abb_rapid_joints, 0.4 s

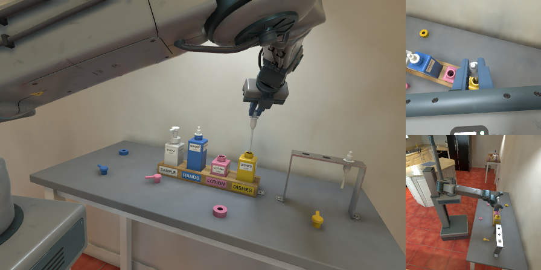R joints 96 66 80 87 138 -40 -32, 557 -442 263, 72 9 -69, 12 -99 0, 12. Torso joints 569. Base. Camera -173 -338 367, 96 7 -26, 9 -99 8
MoveAbsJ [95.5,65.9,79.8,86.6,137.7,-39.6,-31.7], vmax, fine, tool0;
g_MoveTo 12.4;
Set_torso [569.0];
Set_base [0.0,0.0,0.0];

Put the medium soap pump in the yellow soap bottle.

MoveAbsJ [95.0,70.2,75.4,89.2,134.3,-33.7,-32.4], vmax, fine, tool0;
g_MoveTo 0.0;
